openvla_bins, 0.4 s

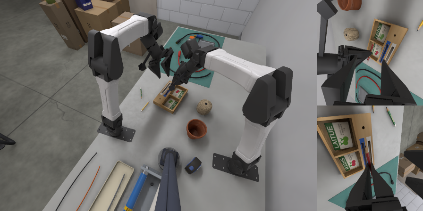R 76 -118 672, -34 15 93, -79 -58 -19, 6. L 23 -153 627, 55 65 53, -68 -2 74, 60. Camera 630, 0 -52 -85

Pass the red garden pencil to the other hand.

122 118 184 96 150 128 15 67 109 154 146 79 136 204
